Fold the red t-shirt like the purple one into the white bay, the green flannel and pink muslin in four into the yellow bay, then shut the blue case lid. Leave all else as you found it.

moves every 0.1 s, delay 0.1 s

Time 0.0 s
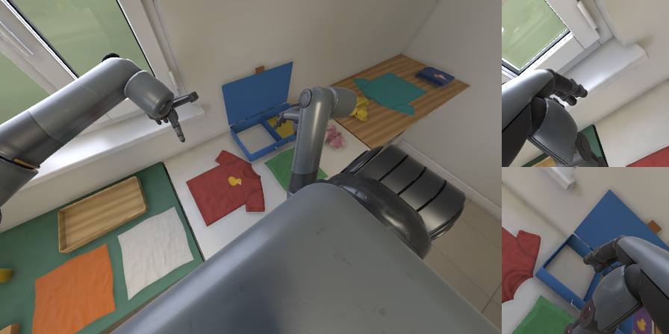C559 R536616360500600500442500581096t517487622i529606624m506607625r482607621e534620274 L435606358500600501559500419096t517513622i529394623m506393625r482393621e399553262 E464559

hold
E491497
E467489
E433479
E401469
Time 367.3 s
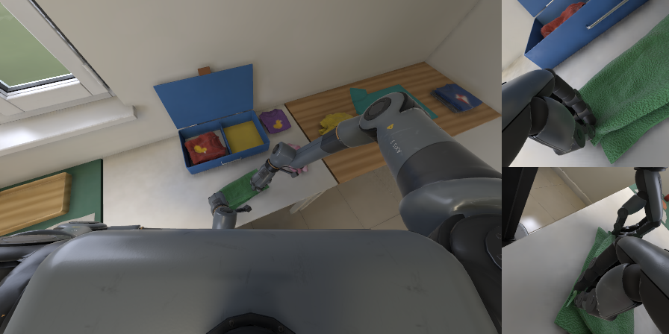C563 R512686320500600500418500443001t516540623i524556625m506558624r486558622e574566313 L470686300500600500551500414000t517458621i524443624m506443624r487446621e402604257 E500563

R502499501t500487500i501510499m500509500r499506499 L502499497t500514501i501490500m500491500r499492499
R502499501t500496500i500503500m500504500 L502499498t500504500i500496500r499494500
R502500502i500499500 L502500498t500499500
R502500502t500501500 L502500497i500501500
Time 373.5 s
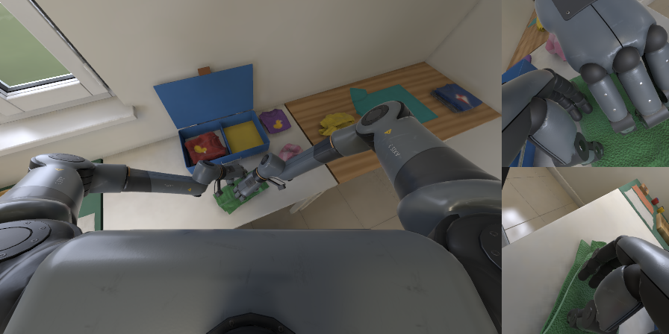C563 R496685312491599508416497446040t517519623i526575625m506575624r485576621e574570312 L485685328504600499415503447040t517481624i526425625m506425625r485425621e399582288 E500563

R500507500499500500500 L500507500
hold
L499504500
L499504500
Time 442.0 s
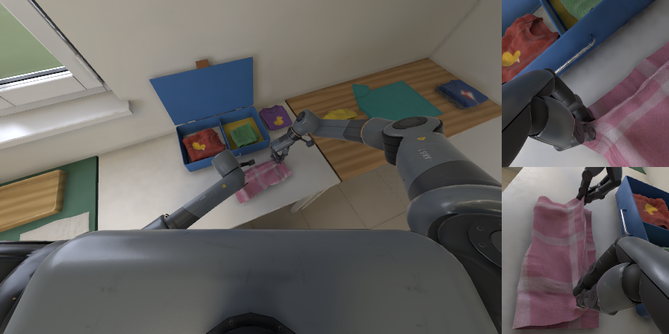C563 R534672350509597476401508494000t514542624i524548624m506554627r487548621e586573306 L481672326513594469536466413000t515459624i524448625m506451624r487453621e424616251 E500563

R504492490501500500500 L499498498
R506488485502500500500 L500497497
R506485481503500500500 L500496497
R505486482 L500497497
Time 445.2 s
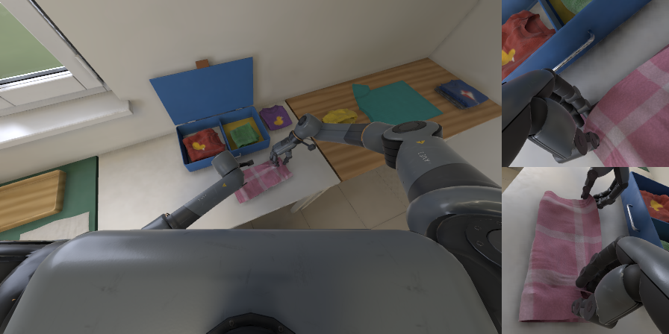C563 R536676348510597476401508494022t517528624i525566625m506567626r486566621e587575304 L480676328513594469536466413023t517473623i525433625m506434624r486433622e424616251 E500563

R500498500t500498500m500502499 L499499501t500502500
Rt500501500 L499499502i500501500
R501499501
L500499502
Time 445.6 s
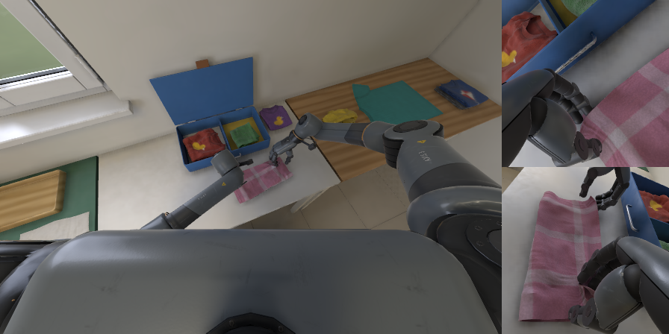C563 R536675348510597476401508494031t517523623i526571624m506570624r485570621e588574304 L479675329513594469536466413031t517477623i526430625m506430625r485430621e424616252 E500563

R501499501
L499499501
hold
L500500500
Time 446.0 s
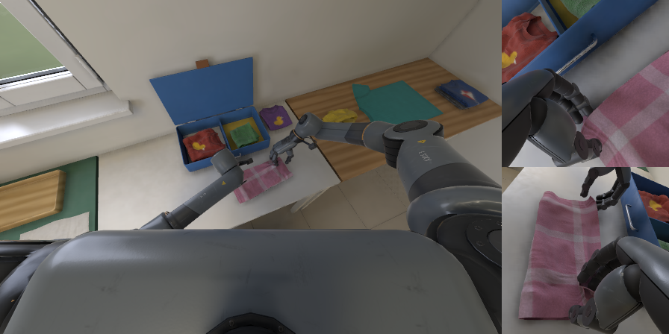C563 R537675349510597476401508494031t517523623i526571624m506570624r485570621e587574304 L479675330513594469536466413031t517477623i526430625m506430625r485430621e424616252 E500563

hold
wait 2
R501494500502500500500 L499493500502501500500
R502488501503499501500 L497486500505503501500
R502482501504498503500 L496481500508505503500
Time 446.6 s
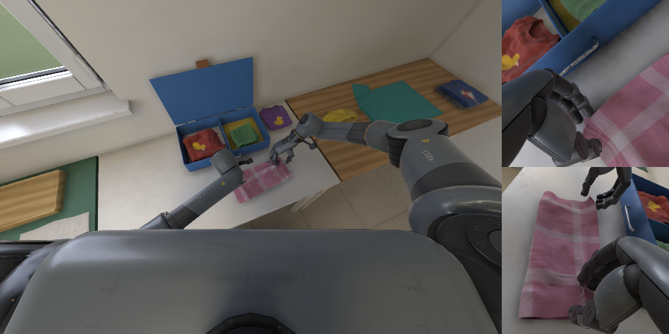C563 R537673349510597478401508494031t517523623i526571624m506570624r485570621e589573304 L479673330512595471535468412031t517477623i526430625m506430625r485430621e424616252 E500563

R503480501506497503500 L496478500509507504500
R503482500505496503500 L497482500508510503500
R501486498504495503500 L497487499506513501500e480493498
R500489497504495502500 L497490499505514500500e479491498
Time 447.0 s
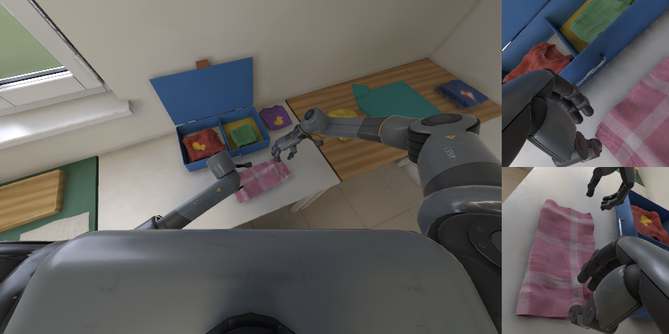C563 R538665350506599486401505489031t517523623i526571624m506570624r485570621e595568303 L477665330505598482524481405031t517477623i526430625m506430625r485430621e418614250 E500563

R501490496503495502500 L498491499505515500500e481491497
R502490494503494502500 L498492498505515500500e482491497
R503491493503494502500 L498493498505514499500
R502493492504495502500 L498494498505514499500
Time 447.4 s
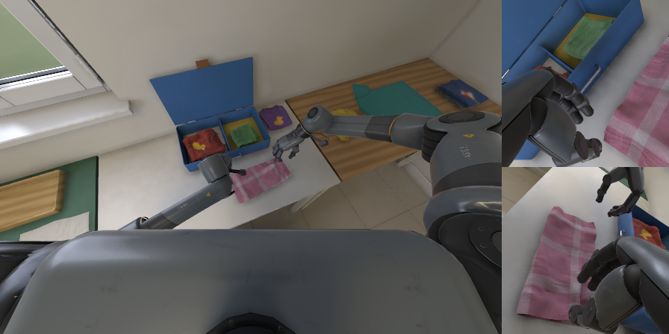C563 R539661347504600492402502480031t517523623i526571624m506570624r485570621e599564301 L476661330501599489502489401031t517477623i526430625m506430625r485430621e410610249 E500563

R502494490504495502500 L498495499505515500500
R502495488503495502500e509492495 L499496499505515500500
R502496487503495502500 L499497499505514500500
R502498489502496502500 L499498499504511500500
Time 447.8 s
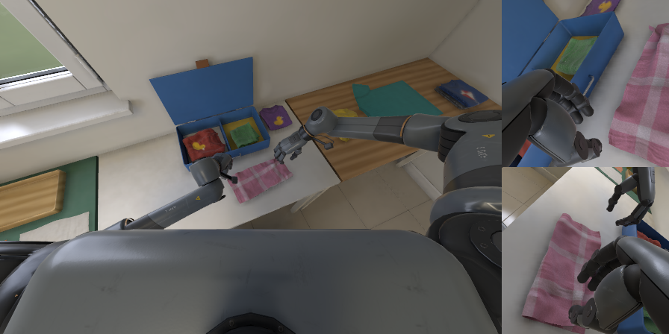C563 R540658343502600498404501473031t517523623i526571624m506570624r485570621e604561298 L475659329500600497480497402031t517477623i526430625m506430625r485430621e402606248 E500563

R502500492501497501500 L499499499503508499500
R500500496501498501500
R500500499 L500500500500501500500
hold
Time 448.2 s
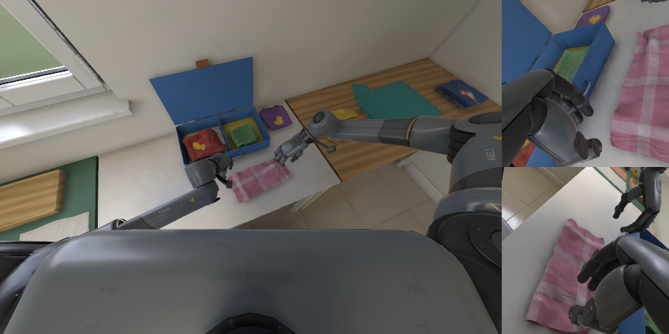C563 R540658340500600500405500469031t517523623i526571624m506570624r485570621e606560296 L475659329500600500470500405031t517477623i526430625m506430625r485430621e399603247 E500563

hold
R498500496500499500500t500496500i500503500m500504500r500504500 L504499503500503500500t500503500i500496500m500496500r500496500
R495501492500498500500 L509500505500507500500
R493503489501497500500 L515501507500511500500m500497500
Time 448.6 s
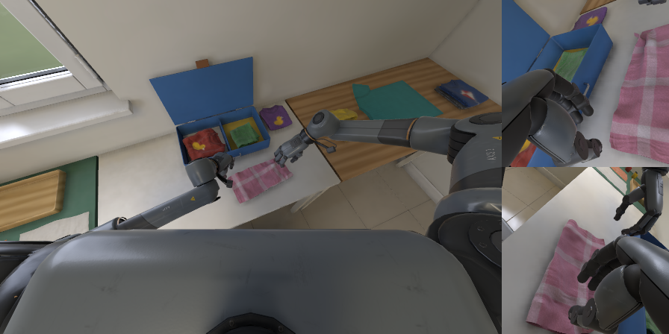C563 R539658339500600500405500468034t517522623i526572624m506572624r485572621e606560296 L476659330500600500467500406034t517478623i526428625m506428625r485428621e399603248 E500563

R490504486501496500500 L519502509500515500500
R489505485501495500500 L520502510500516500500
R488506486501495500500 L521503510500516499500
R488507486500496500500 L521504510500516499500
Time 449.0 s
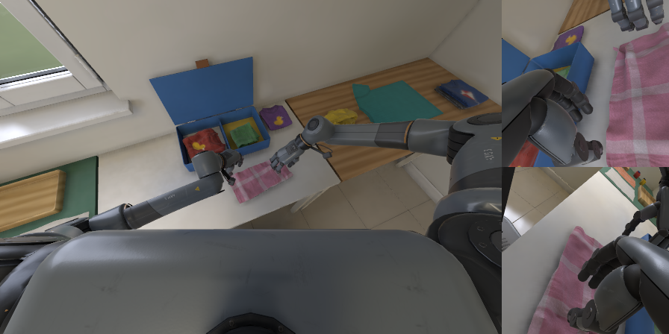C563 R535660333500600502407500462038t517519623i526573624m506574624r485574621e606560296 L484660334499600500447500415037t517480623i526426625m506426625r485426621e400602257 E500563

R487507487500496501500 L520505509500516500500
R486508489501495501500 L520505509500516500500
R486509489501495500500 L520505509500515499500
R486510490500496501500 L520507508500513499500
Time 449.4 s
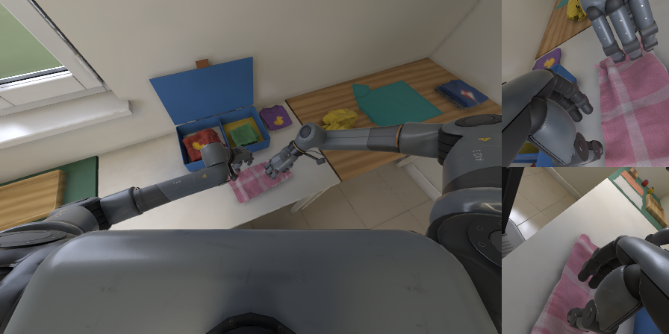C563 R529663328499600503410500456038t517519623i526573624m506574624r485574621e604563297 L494662338500600500428500431037t517480623i526426625m506426625r485426621e403600269 E500563

R485511491499497502500 L520511508501511498500
R484512491499497503500 L520514508502510498500
R485514492499497502500 L519516507502510498500
R488512494499498502500 L515514505501508498500
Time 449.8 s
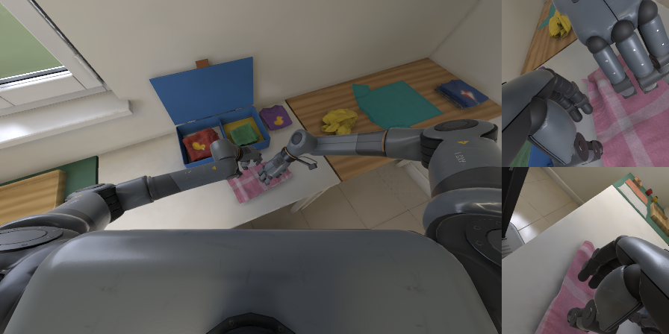C563 R522669324496600501413497451038t517519623i526573624m506574624r485574621e600568299 L503668342502600502417503445037t517480623i526426625m506426625r485426621e408599278 E500563

R491509496 L511511504501505498500
hold
R499501499 L501501500500501500500
hold
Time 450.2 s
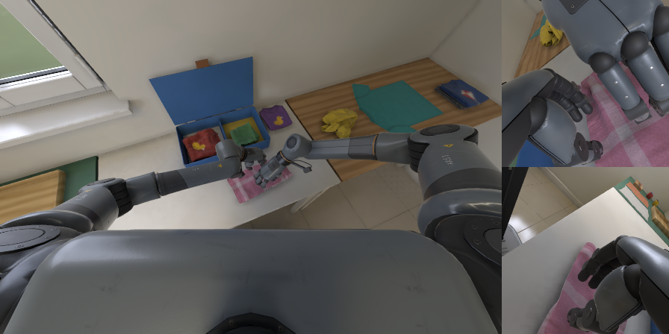C563 R519672322494600501413495450038t517519623i526573624m506574624r485574621e597572299 L506671343504600503413505450037t517480623i526426625m506426625r485426621e412600282 E500563

hold
R500502500 L500503499
R500505500499500500500 L500505499
R500507499 L500507499
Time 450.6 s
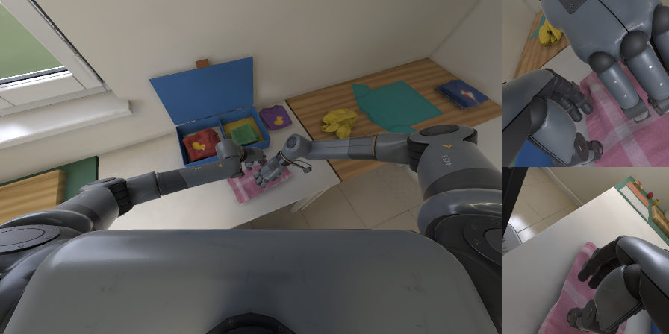C563 R519672322494600501413495450038t517519623i526573624m506574624r485574621e597572299 L506672343504600502413504451037t517480623i526426625m506426625r485426621e413599282 E500563

R499509499499500499500 L501509499
R499510500498500499500 L501510499e503501501
R499510500 L500510499
R499510500499499500500 L500510500
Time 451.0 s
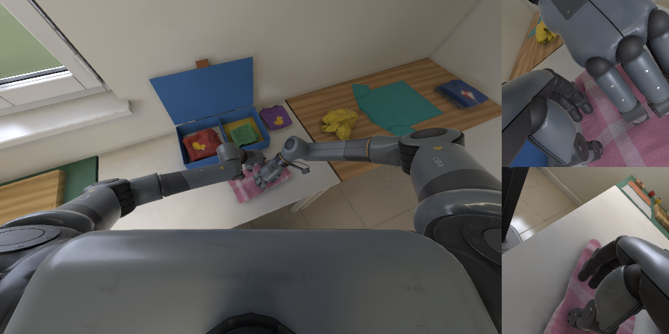C563 R519677322495600498413495451038t517519623i526573624m506574624r485574621e595575300 L507676343504600503413504451037t517480623i526426625m506426625r485426621e414600282 E500563

R500509499499500499500 L500511499
R500507499499500499500 L500508499
R500506500 L500505499
R500503500499500500500 L500503499
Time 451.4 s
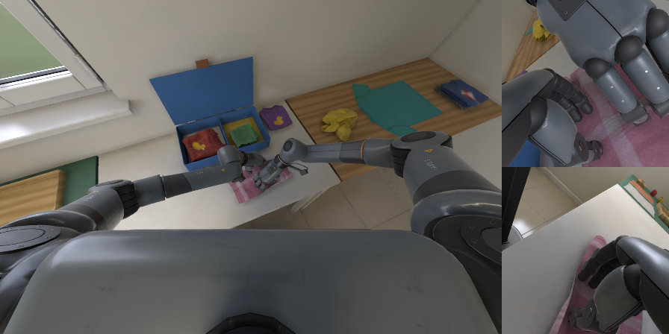C563 R519680322496600496414495450038t517519623i526573624m506574624r485574621e593577300 L507680342504600503413505451037t517480623i526426625m506426625r485426621e416601281 E500563

hold
Lt501501501
R500502500
Rt500503500i500499500m500498500r500496500 Lt501498501i500503500m500503500r500503500
Rt500505500i500497500m500495500r501494500 Lt501495500i500505500m500505500r500505500
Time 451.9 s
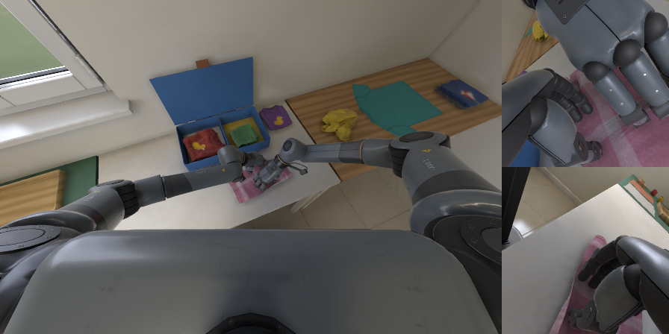C563 R519680322496600496413495450038t517519623i526573624m506574624r485574621e592578300 L507680343504600503413504451038t516480624i526426625m506426625r485426621e416602282 E500563

L499503500m500505500r500505500
Ri500496500m500495500r501494500 Lt501494500i500505500m500505500r500505500
Rt500504500m500495500r501494500 Li500505500m500505500r500505500
Ri500497500r501494500 Lt501495500i500505500m500505500r500505500
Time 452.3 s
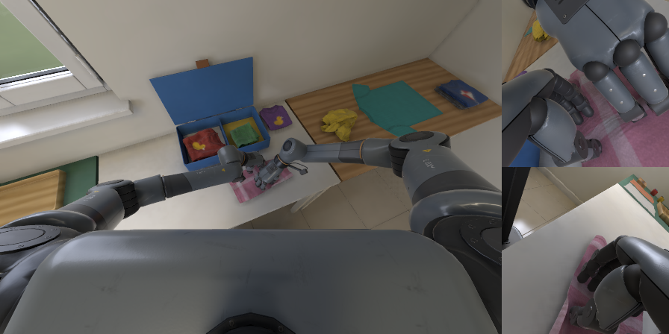C563 R519680322496600496413495450031t517522623i526570624m506569624r486567621e592578300 L507680343503600503413504451028t516477624i525432625m506432625r486432621e416601282 E500563

Rt500504500i500497500m500495500r501494500 Lt501494500i500505500m500505500r500505500
Rt500504500i500497500m500495500r501494500 Lt501494500i500505500m500505500r500505500
Rt500505500i500497500m500495500r501494500 Lt500494500i500505500m500505500r500505500
Rt500505500i500497500m500495500r501494499 Lt500494500i500505500m500505500r500506500
